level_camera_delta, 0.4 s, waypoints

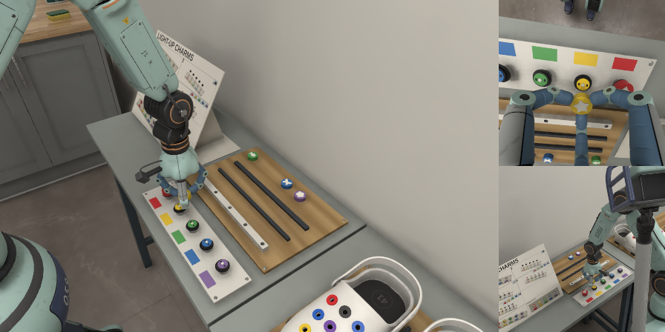R -166 598 626, 0 100 0, -20 0 98, 28, tips 0 -22 132, 18 11 132, -19 10 132. Base. Camera 640, -1 63 78, 100 2 0

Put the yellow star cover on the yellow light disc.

R490509493500495500485t500501500i498498499m503500500 B501500500
